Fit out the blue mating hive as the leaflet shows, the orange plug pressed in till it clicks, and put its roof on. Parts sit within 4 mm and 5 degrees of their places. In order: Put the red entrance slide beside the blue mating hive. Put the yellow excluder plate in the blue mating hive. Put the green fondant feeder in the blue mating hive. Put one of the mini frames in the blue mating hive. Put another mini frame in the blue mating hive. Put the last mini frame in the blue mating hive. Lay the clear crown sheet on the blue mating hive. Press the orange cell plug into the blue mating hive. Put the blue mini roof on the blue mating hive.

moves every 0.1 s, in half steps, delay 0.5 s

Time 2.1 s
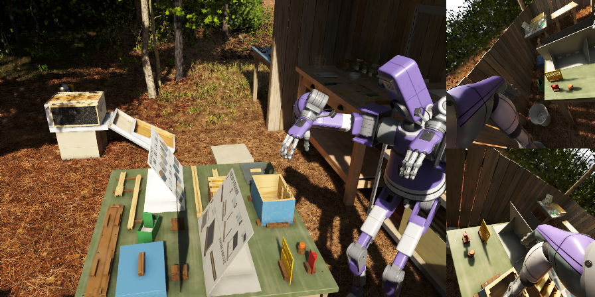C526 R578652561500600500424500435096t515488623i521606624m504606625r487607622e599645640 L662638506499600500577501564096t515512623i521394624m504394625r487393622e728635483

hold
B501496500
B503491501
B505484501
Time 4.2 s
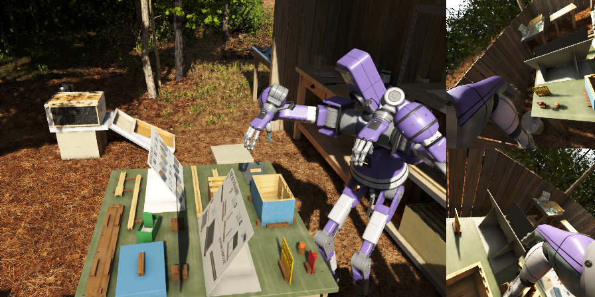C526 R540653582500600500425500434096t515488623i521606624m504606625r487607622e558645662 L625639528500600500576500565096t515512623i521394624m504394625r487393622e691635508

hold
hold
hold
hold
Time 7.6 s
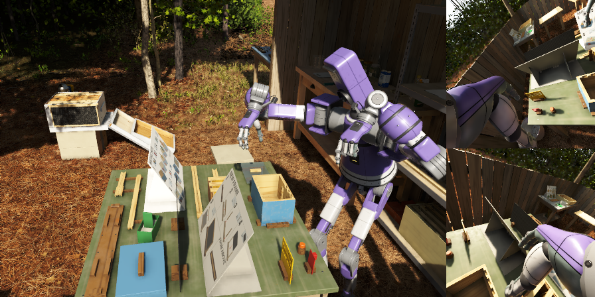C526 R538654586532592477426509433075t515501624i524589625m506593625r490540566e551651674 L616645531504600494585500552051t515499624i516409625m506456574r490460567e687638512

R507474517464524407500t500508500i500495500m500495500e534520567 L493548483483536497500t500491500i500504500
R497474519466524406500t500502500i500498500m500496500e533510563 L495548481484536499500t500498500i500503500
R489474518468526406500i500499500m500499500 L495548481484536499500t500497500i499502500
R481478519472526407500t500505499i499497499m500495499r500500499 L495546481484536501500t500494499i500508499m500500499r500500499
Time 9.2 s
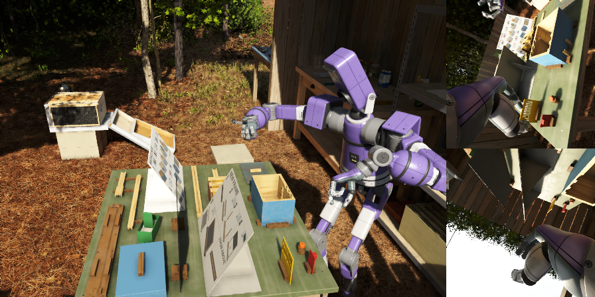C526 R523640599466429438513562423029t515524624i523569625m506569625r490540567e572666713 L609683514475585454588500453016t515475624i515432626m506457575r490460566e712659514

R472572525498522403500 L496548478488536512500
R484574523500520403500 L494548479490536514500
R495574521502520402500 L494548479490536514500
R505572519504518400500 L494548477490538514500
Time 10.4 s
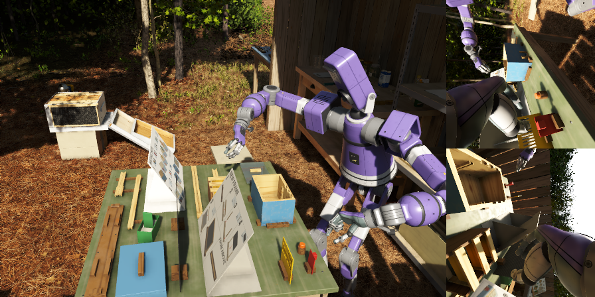C526 R512685615447581477528492404029t515524624i523569625m506569625r490540567e568638710 L604712501425562476531501405016t515475624i515432626m506457575r490460566e712675518

R509500503503502483500 L488510498498502500500
hold
R500500500
L500500500
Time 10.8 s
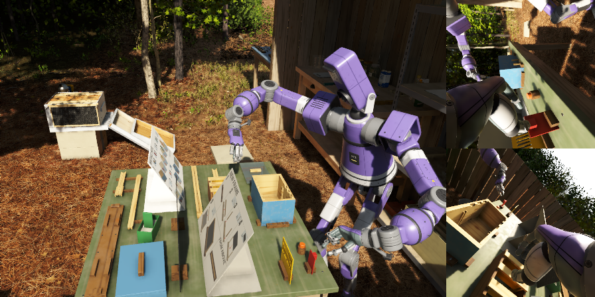C526 R520690617495599485516486402029t515524624i523569625m506569625r490540567e564632701 L599721497417555490512501401016t515475624i515432626m506457575r490460566e699683518

L494502499502498498500
L483502495
L475504494502498498500
L475510496500498498500
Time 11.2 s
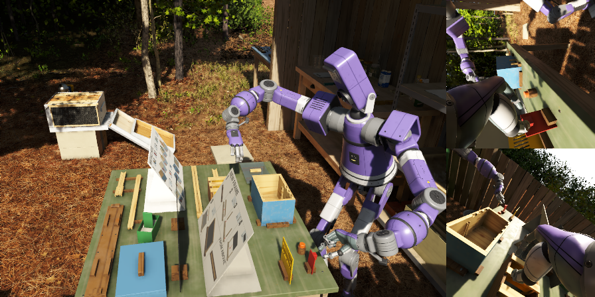C526 R522690617502599486514486402029t515524624i523569625m506569625r490540567e563631700 L597723497417554491511500401016t515475624i515432626m506457575r490460566e696683518

L479514497
L483512497
L488508498
L494504499
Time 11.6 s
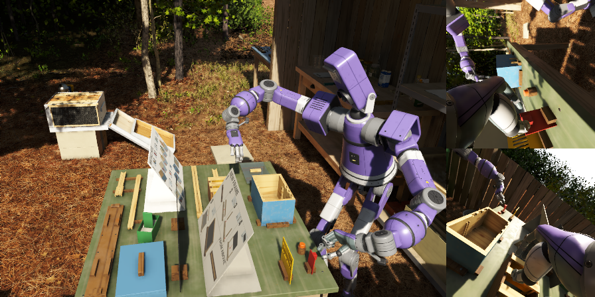C526 R522690617502599486514486402029t515524624i523569625m506569625r490540567e563631700 L594723496417555490512501401016t515475624i515432626m506457575r490460566e692683518

hold
hold
Lt500498501i500504500
Lt500496501i500506500
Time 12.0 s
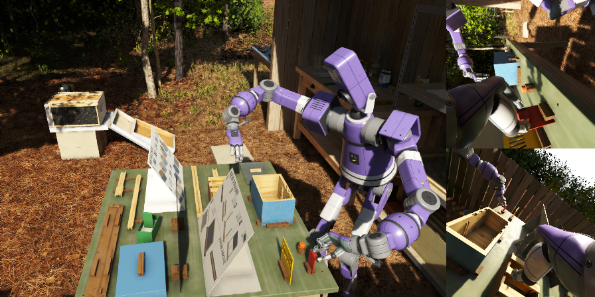C526 R522690617502599486514486402029t515524624i523569625m506569625r490540567e563631700 L591726495418556490513500401016t515475624i515432626m506457575r490460566e688684519

Lt500495500i500507500
Lt500494500i501507500
Lt500494500i501507500
Lt500498500
Lt501495498i501507497m500500499
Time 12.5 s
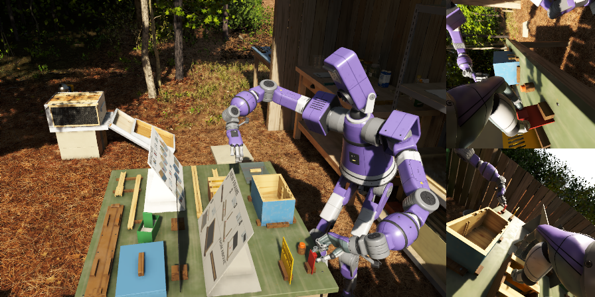C526 R522690617502599486514486402029t515524624i523569625m506569625r490540567e563631700 L590726496418556490513500401013t515473625i515435626m506457575r490460566e688684519

Lt501489496i502512495m500500497r500500497
L500496500t501484495i502514494
L500478500m500500497r500500497
L501456504m500500497r500500497
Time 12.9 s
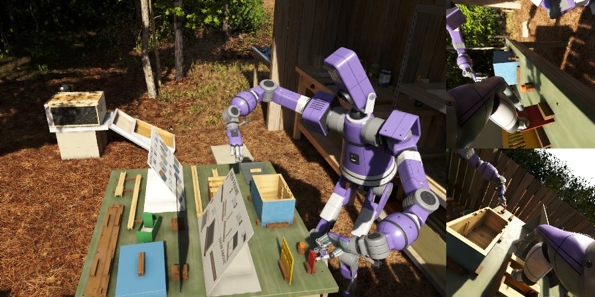C526 R522690617502599486514486402029t515524624i523569625m506569625r490540567e563631700 L590726496418556490513500401006t515470625i516440627m506457575r490460566e688684519

L508442523m500500497
L516444550t502485495m500500497r500500497e559478490
L527462577e572482496
L530480594m500500497r500499497e573488502
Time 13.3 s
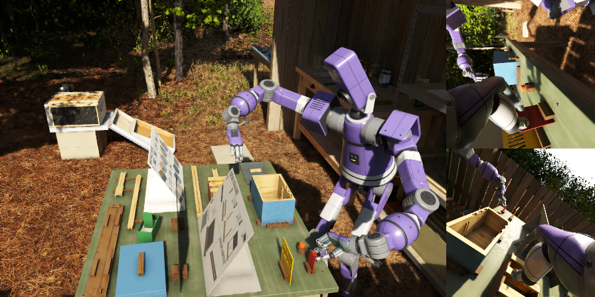C526 R522690617502599486514486402029t515524624i523569625m506569625r490540567e563631700 L590724496418556490513500401005t515469624i516441625m506456572r490460563e688684519

L527492603e566490507
L524496608m500500497r500499498
L516492607502500500500
L510492608m500500497r500499499
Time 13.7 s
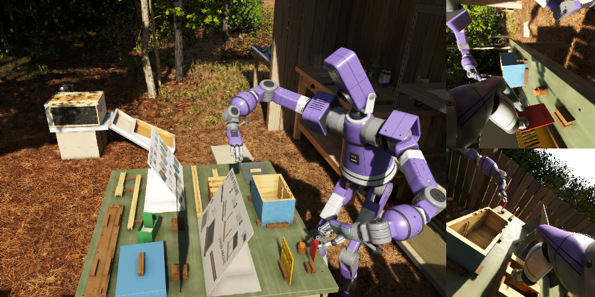C526 R522690617502599486514486402029t515524624i523569625m506569625r490540567e563631700 L593714505418556489513500401005t515469624i516441625m506456568r490459559e699680517

L504490609
L500492608
L493492607e483498495
L486492608
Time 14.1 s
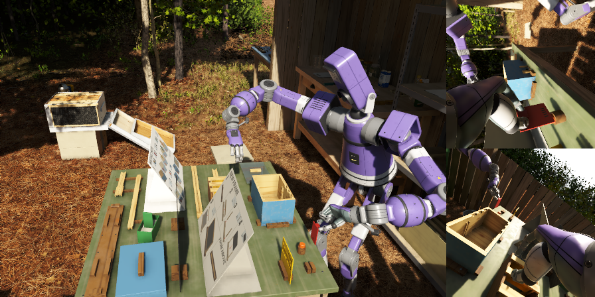C526 R522690617502599486514486402029t515524624i523569625m506569625r490540567e563631700 L598712526418556489514500401005t515469624i516441625m507456565r490458557e711678518

L479490607500500498500
L475492608
L470492598
L468496588
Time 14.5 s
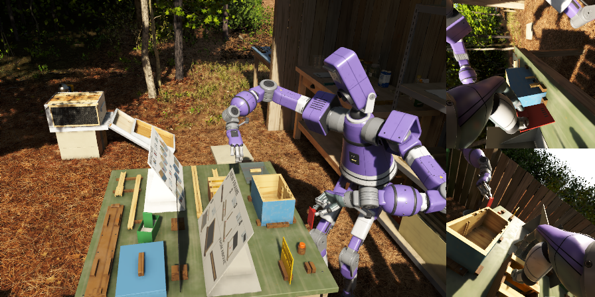C526 R522690617502599486514486402029t515524624i523569625m506569625r490540567e563631700 L598710549418556489514500401005t515469624i516441625m507456563r490457556e711677518

L467500568
L470506550
L476510528
L482510515
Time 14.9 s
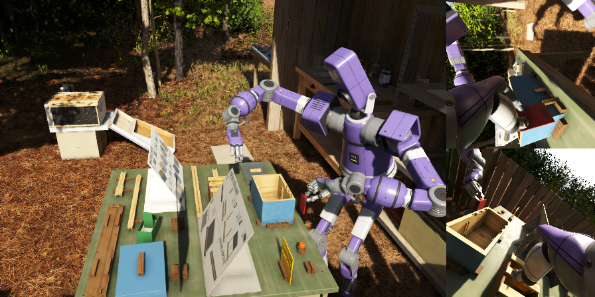C526 R522690617502599487514486402029t515524624i523569625m506569625r490540567e563631700 L594709570419557489513500401005t515469624i516441625m507456563r490457556e700683518

L491506506
hold
L500502500
hold
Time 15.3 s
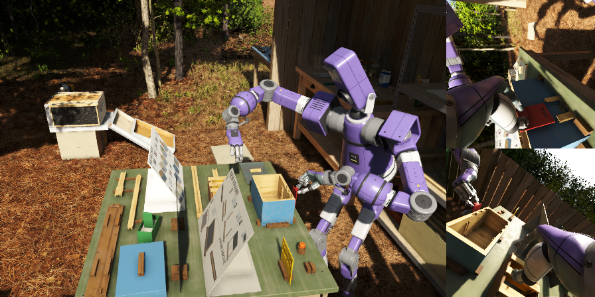C526 R522690617502599486514486402029t515524624i523569625m506569625r490540567e563631700 L587710582419557489513500401005t515469624i516441625m507456563r490457556e688691522

hold
L496502499502500500500
L494504499
L492506499
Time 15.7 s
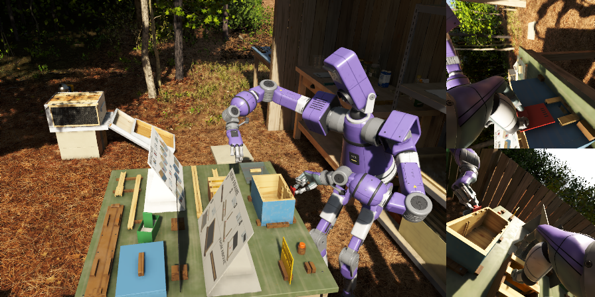C526 R522690617502599486514486402029t515524624i523569625m506569625r490540567e563631700 L586710582419557489513500401005t515469624i516441625m507456563r490457556e687691523

L494508499502498500500
L496508499
L498510500
L500510500
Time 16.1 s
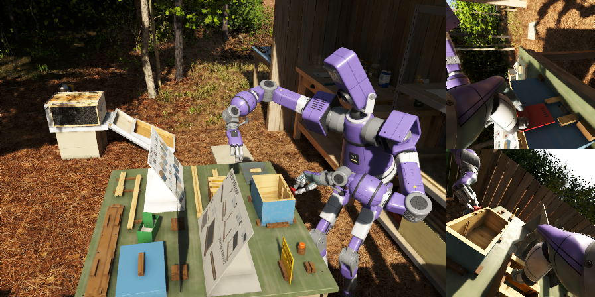C526 R522690617502599486514486402029t515524624i523569625m506569625r490540567e563631700 L585711582419557489513501401005t515469624i516441625m507456563r490457556e687692523

L500510500
L500510498
L500510500
L500506500
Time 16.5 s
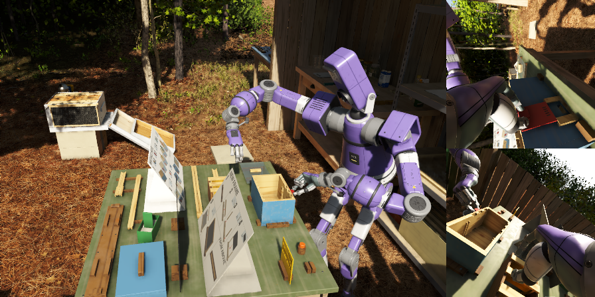C526 R522690617502599486514486402029t515524624i523569625m506569625r490540567e563631700 L584713582419558489514502401005t515469624i516441625m507456563r490457556e686692524

hold
hold
L500520500
L500538500
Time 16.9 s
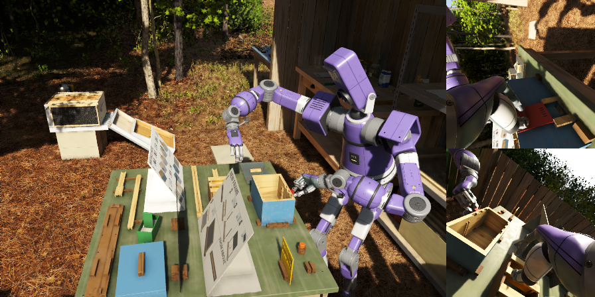C526 R522690617502599486514486402029t515524624i523569625m506569625r490540567e563631700 L584715582419558489514502401005t515469624i516441625m507456563r490457556e687693524

L500542500
L500534500
L500526500
L500520500
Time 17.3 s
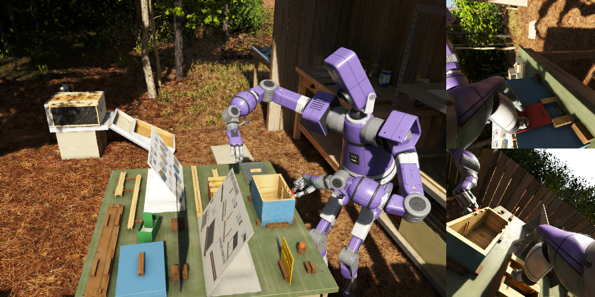C526 R522690617502599486514486402029t515524624i523569625m506569625r490540567e563631700 L584716582419558489514502401005t515469624i516441625m507456563r490457556e687694524

hold
hold
hold
Lt501493498i501507498m500499500
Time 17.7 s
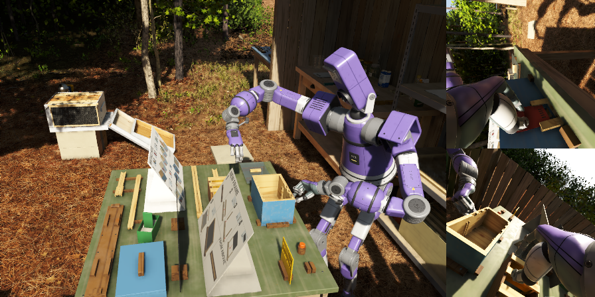C526 R522690617502599486514486402029t515524624i523569625m506569625r490540567e563631700 L584724582419558489514502401005t515469624i516441625m507456563r490457556e689696526

L500498500t500501500i500501500m500501500
Li500499500m500501500
Lt500501500i500498500m500501500
Lt500501500i500498500m500499500
Lt500502500i499497500
Lt500506500i499493500m500500502r500501504
L504496499t500504500m500501507r500502506
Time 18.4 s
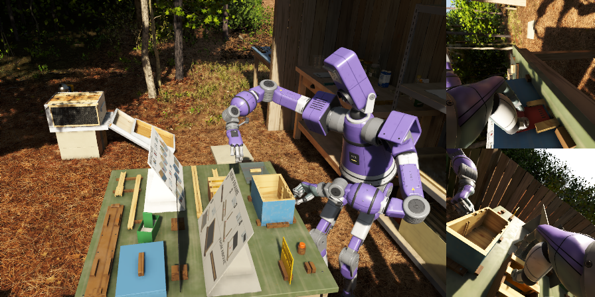C526 R522690617502599486514486402029t515524624i523569625m506569625r490540567e563631700 L584725582419558489514502401007t515470624i516440626m507456563r490457556e689696526

L517480495m500501505r500502506
L529466489r500501505
L534460486m500500502r500500504
L528466487
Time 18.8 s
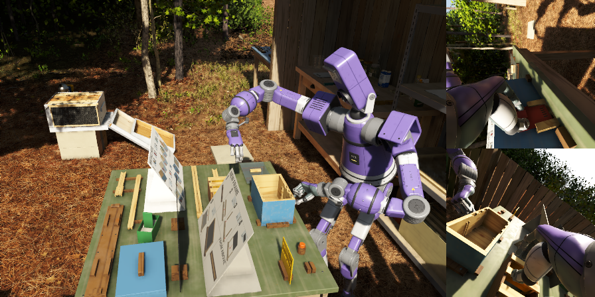C526 R522690617502599486514486402029t515524624i523569625m506569625r490540567e563631700 L584725582419558489514502401010t515472624i515437626m507456563r490457556e689696526

L515480493m500500502
Lm499500502
L500500500m499500502
Lm500500502
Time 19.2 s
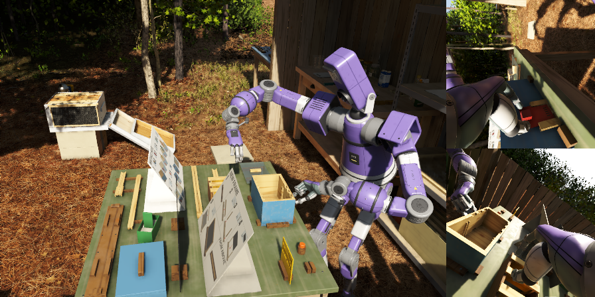C526 R522690617502599486514486402029t515524624i523569625m506569625r490540567e563631700 L588720581419557489514502401016t515475624i515431626m507457568r490460564e693693524

Li500499500m500500502
Lt500504501i501494501m500500507
Lt500516502i501482502m499497523
Lt500528500i504474500m498468546
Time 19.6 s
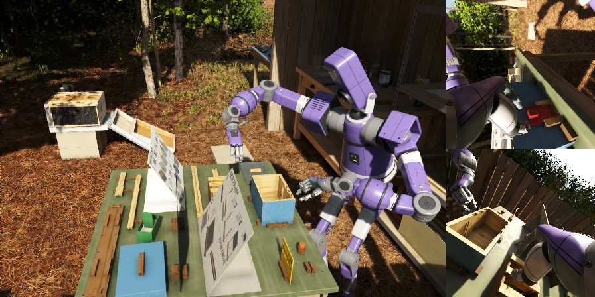C526 R522690617502599486514486402029t515524624i523569625m506569625r490540567e563631700 L591716579419558489514502401016t515476624i515431626m506457571r490459566e695691522

Lt500531498i507472498m499443545
Lt500522497i506481497m501448526
Li505490498m502464506
hold
hold
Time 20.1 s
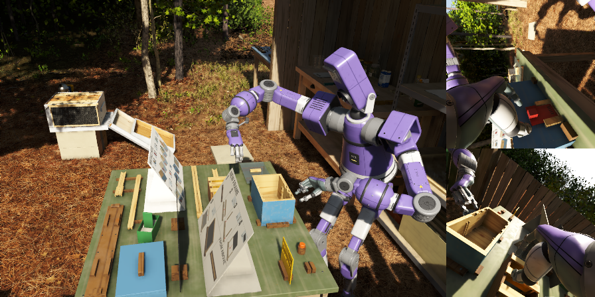C526 R522690617502599486514486402029t515524624i523569625m506569625r490540567e563631700 L591716579419558489514502401042t515490626i516413628m505453599r490459566e695691522

L499486482501490494500t500497501i500503501m500504500
L500470462504478487500t500492501i500509501m500511499
L499458445505472483500t500489501i500511501m500511500
L496454442507468483500t500488500i500512500m500511500
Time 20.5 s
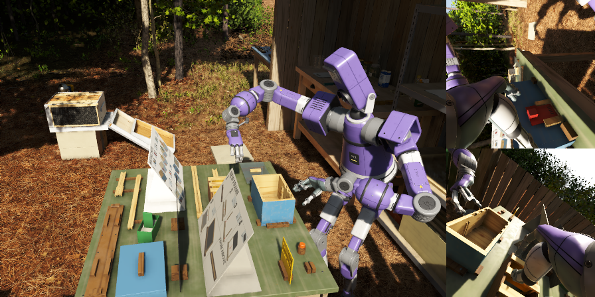C526 R522690617502599486514486402029t515524624i523569625m506569625r490540567e563631700 L591716579419558489514502401096t515512623i523394624m506396626r490459566e695691522

L496454440509466482500t500489500i500511500m500512500
L494458438511466482500t500488500i500511500m500512500
L493462436511468482500t500486500i500511500m500512500
L491466437511468482500t500488500i500511500m500512500
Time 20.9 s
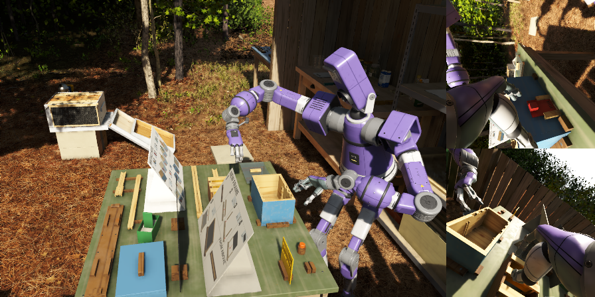C526 R522690617502599486514486402029t515524624i523569625m506569625r490540567e563631700 L591712573425564481526502404085t515504625i524403626m506404625r490459566e695689521

L489468435511468482500t500489500i500512500m500512500
L487472433513466484500t500491500i500512500m500512500
L485478434514466486500t500491500i500511500m500505500
L483482432516468487500t500491500i500506500m500505500
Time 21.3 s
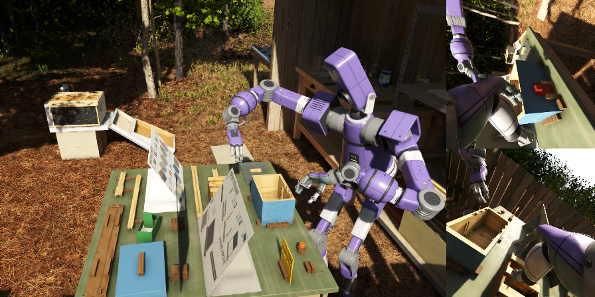C526 R522690617502599486514486402029t515524624i523569625m506569625r490540567e563631700 L591703560440574471548504413056t515489624i524417626m506419625r490459566e693684519

L480488430516468487500t500497500i500504500m500503500
L478494427516466487500t500499500m500501500
L474496427516466489500t500496499i500503499m500503499
L472498428517468491500t500498500i500500499m500501500
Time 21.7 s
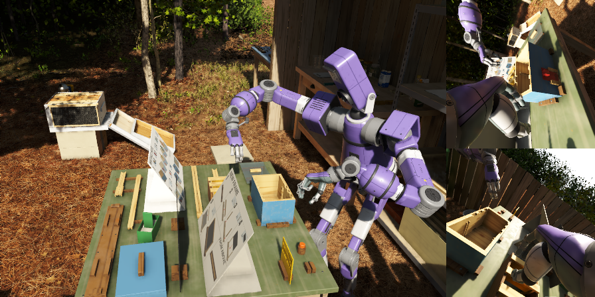C526 R522690617502599486514486402029t515524624i523569625m506569625r490540567e563631700 L589698546457584466568505427030t515477624i524432626m506433626r490459566e690679517

L471500426519468491500t500497499i500502499m500502499
L470502428519466493500t500500501i500499500m500499500
L466502429519466493500i500499501
L465504433517468495500
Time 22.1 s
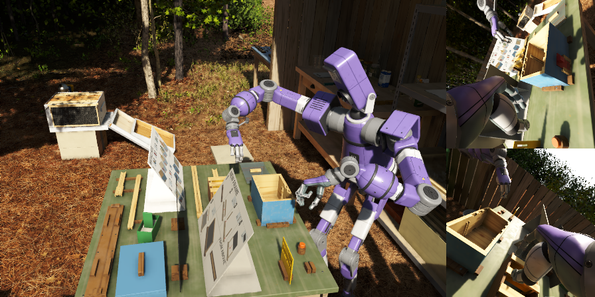C526 R522690617502599486514486402029t515524624i523569625m506569625r490540567e563631700 L585697531473591468583506445022t515472624i524436625m506435625r490459566e685677516

L463504433518468497500
L463508433520466499500
L459508434520466499500t500500499
L457512436518468499500
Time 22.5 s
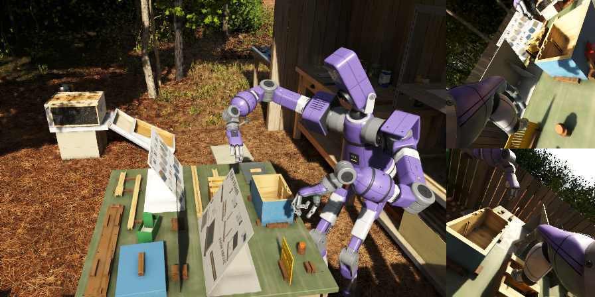C526 R522690617502599486514486402029t515524624i523569625m506569625r490540567e563631700 L579697516485596477594507467020t515471625i524436625m506436625r490459566e678676516

L458520440516470501500
L463530447515474504500
L474536464509482503500
L484538478504490501500
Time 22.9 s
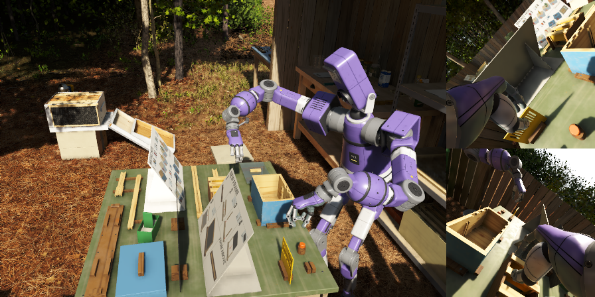C526 R522690617502599486514486402029t515524624i523569625m506569625r490540567e563631700 L572699503492599489599507491020t515470625i524436626m506435625r490459566e669674518

L492526491
hold
hold
hold
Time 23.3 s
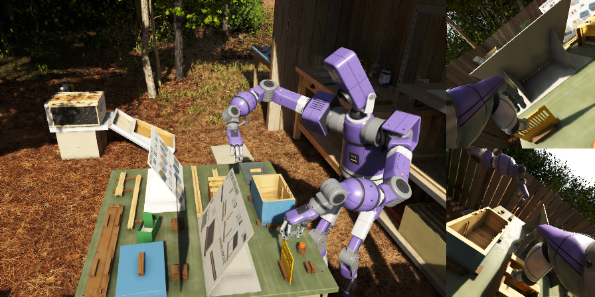C526 R522690617502599486514486402029t515524624i523569625m506569625r490540567e563631700 L564704493492600499599508510020t515471624i524436626m506435625r490459566e659672522

L498516498500498500500
L496532499500496500500e498504500
L494540499e497508505
L496530499
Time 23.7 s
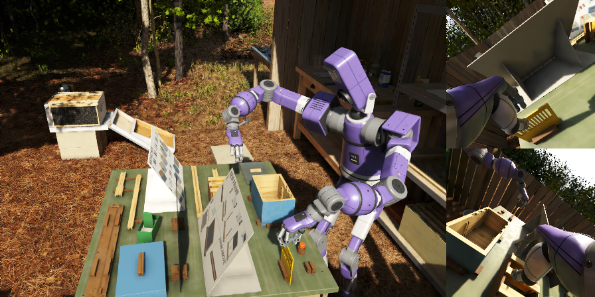C526 R522690617502599486514486402029t515524624i523569625m506569625r490540567e563631700 L563707492492600499599508511020t515471624i524436626m506435625r490459566e658673523

L498518500
L500506500
hold
hold
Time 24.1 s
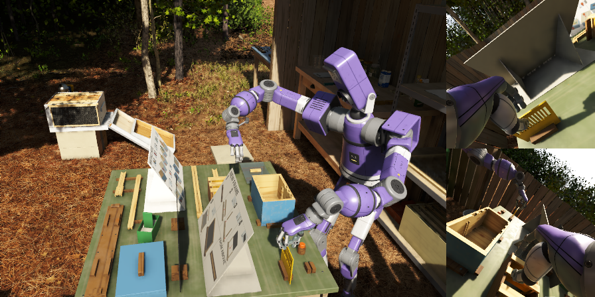C526 R522690617502599486514486402029t515524624i523569625m506569625r490540567e563631700 L562712492492600499599508513020t515471624i524436626m506435625r490459566e657674523

Lt500498500i500504499m500502500
Lt500496500i500506499m500504500
Li500505500m500504500
Lt500496500i500504500m500504500
Lt500497500i500504500m500504500
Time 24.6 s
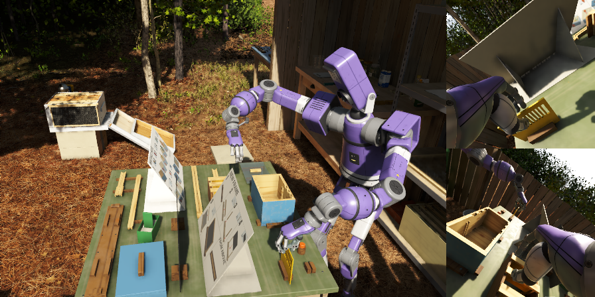C526 R522690617502599486514486402029t515524624i523569625m506569625r490540567e563631700 L562715492492600499599508513020t515471624i524436626m506435625r490459566e657675524

Lt500497500i500505500m500504500
Lt500496500i500504500m500504500
Li500505500m500505500
Lt500496500i500504500m500505500
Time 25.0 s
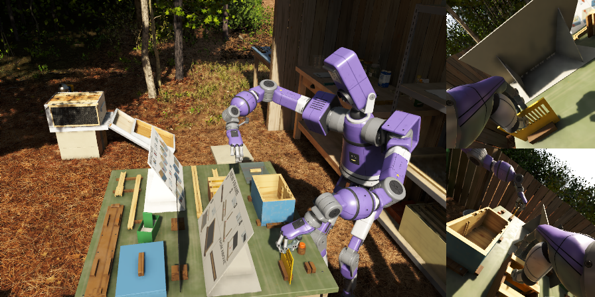C526 R522690617502599486514486402029t515524624i523569625m506569625r490540567e563631700 L562715492492600499599508513011t515467624i524441625m506440625r490459566e657675524

Lt500501500i500501500m500505500
Lt500496499i499502499m500501499
Lt501489496i498505498m500502498r500500498
Lt502482493i498507497m500504496r500500497
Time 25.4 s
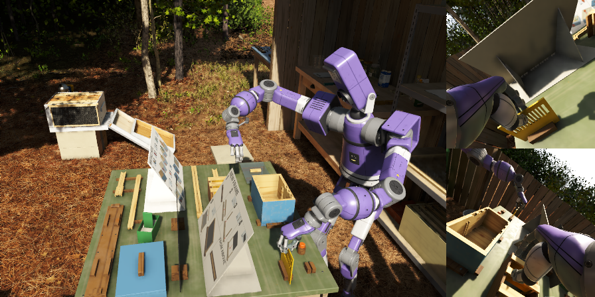C526 R522690617502599486514486402029t515524624i523569625m506569625r490540567e563631700 L562715492492600499599508513002t515463624i524446626m506445625r490459566e657675524

Li498508497m500506497
L500496500i498509496m499507496r500500497
L500476500t501485495m499507497r500500497
L501450504500502498500
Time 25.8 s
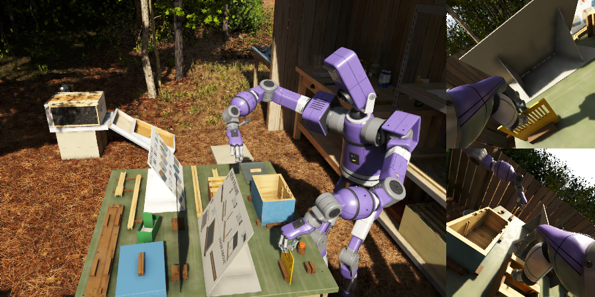C526 R522690617502599486514486402029t515524624i523569625m506569625r490540567e563631700 L562715492492600499599508513000t515462624i523448625m506447625r490459565e657675524

L499428520500510500500r500499497
L497418543500520500500
L499426565500530500500
L499440577500536500500t502485494i498508497r500499498
